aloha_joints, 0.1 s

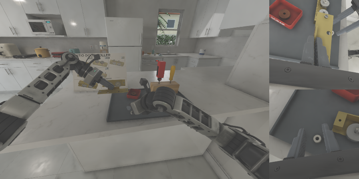R joints 51 32 -48 123 -142 80 35, 489 -50 60, 67 41 -63, 53 -85 0, 32. L joints 77 21 -44 62 -80 89 -52, 566 51 139, -1 -77 -64, -100 1 0, 4. Torso joints 363. Base. Camera 130 -12 349, 87 -12 -47, -14 -99 0
[1.336, 0.367, -0.773, 1.085, -1.403, 1.558, -0.911, 0.03, 0.890, 0.565, -0.843, 2.153, -2.480, 1.391, 0.612, 0.29, 0.363, 0.000, 0.000, 0.000]

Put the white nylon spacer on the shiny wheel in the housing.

[1.337, 0.368, -0.772, 1.085, -1.402, 1.558, -0.910, 0.00, 0.878, 0.572, -0.845, 2.158, -2.487, 1.382, 0.612, 0.29, 0.363, 0.000, 0.000, 0.000]
